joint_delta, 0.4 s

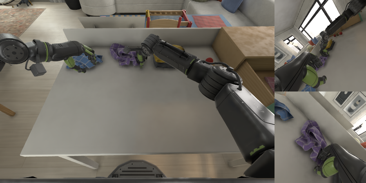R joints 71 8 -75 54 46 -56 38, 669 -16 866, 2 1 -100, 97 23 2, 27, tips 15 25 125, 21 66 126, 4 67 126, -13 67 122, -28 69 109. L joints 73 72 -71 116 95 -38 -11, 479 197 1021, 22 -26 -94, -61 71 -34, 35, tips 15 -22 124, 21 -72 125, 4 -72 126, -12 -72 122, -28 -74 109. Torso joints 416. Base. Head 0 54. Camera 95 2 1376, 59 0 -81, 0 -100 0

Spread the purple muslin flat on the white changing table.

R498499499498497504501484t500508499i500491499m500492499r500492500l500491500 L500500500500500500500499t500500500i500501500m500500499r500500500l500500500 B500500500
